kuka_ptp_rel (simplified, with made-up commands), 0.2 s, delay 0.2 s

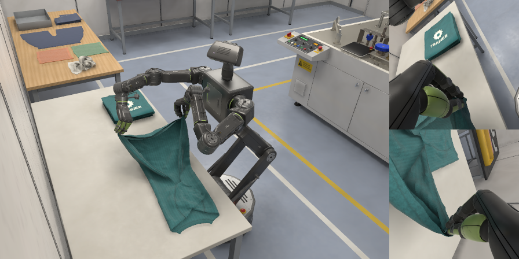R joints 95 14 -79 52 -73 67 104, 644 -10 234, 45 3 -89, -21 98 -7, 0, tips 12 44 125, 20 50 125, 5 53 126, -13 47 122, -28 49 109. L joints 82 27 -59 133 87 -82 25, 280 -13 233, 2 1 -100, -18 98 0, 0, tips 16 -36 126, 22 -50 125, 4 -51 126, -13 -47 122, -27 -49 109. Torso joints 373. Base. Camera 988 1420 1274, -39 -72 -58, -89 46 2

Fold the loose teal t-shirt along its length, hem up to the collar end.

R: PTP_REL {A1 -1.89, A2 3.23, A3 1.42, A4 2.59, A5 1.19, A6 -0.97, A7 -1.92}
L: PTP_REL {A1 1.68, A2 -4.25, A3 -2.50, A4 -3.23, A5 -0.53, A6 -1.72, A7 1.02}
